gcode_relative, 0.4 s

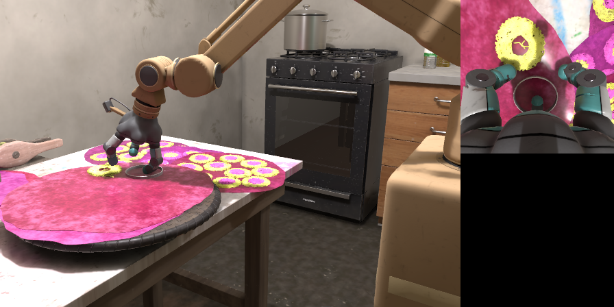R 747 195 780, 35 8 -93, -30 -94 -19, 70, tips 0 -46 119, 39 23 119, -39 23 119. Camera -2 901 1095, 53 -80 -29, -83 -55 0

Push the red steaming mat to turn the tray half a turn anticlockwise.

G91 G1 X-5.1 Y-4.6 Z17.0 A-0.3 B2.7 C-0.1 S64.5
M100 (thumb) 0.0 5.8 -4.1
M100 (index) -4.3 -2.6 -3.9
M100 (middle) 9.6 -5.5 -5.2
